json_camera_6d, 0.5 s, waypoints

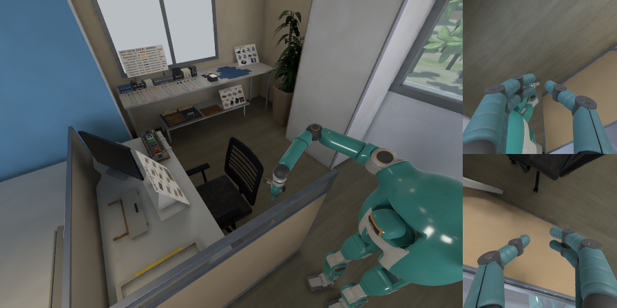R 249 259 1125, 0 72 69, 50 -60 63, 31, tips 0 -25 146, 12 24 146, -12 23 146. L 517 567 386, 2 76 65, -98 -11 16, 15, tips 0 17 145, 12 -15 146, -12 -16 147. Base. Camera 1815, -3 -75 -66
{"right": {"position": [0.249, 0.259, 1.125], "rotation": [-0.868, -0.340, 0.362, 0.497, -0.600, 0.628], "gripper": 0.031, "thumb": [0.000, -0.025, 0.146], "index": [0.012, 0.024, 0.146], "middle": [-0.012, 0.023, 0.146]}, "left": {"position": [0.517, 0.567, 0.386], "rotation": [-0.194, 0.644, -0.740, -0.981, -0.115, 0.157], "gripper": 0.015, "thumb": [0.000, 0.017, 0.145], "index": [0.012, -0.015, 0.146], "middle": [-0.012, -0.016, 0.147]}, "base": [0.000, 0.000, 0.000]}

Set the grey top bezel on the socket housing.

{"right": {"position": [0.246, 0.261, 1.126], "rotation": [-0.868, -0.337, 0.364, 0.496, -0.603, 0.625], "gripper": 0.031, "thumb": [0.000, -0.025, 0.146], "index": [0.012, 0.024, 0.146], "middle": [-0.012, 0.023, 0.146]}, "left": {"position": [0.511, 0.571, 0.386], "rotation": [-0.194, 0.647, -0.738, -0.981, -0.111, 0.160], "gripper": 0.015, "thumb": [0.000, 0.017, 0.146], "index": [0.012, -0.015, 0.147], "middle": [-0.012, -0.017, 0.147]}, "base": [0.098, 0.027, 0.017]}
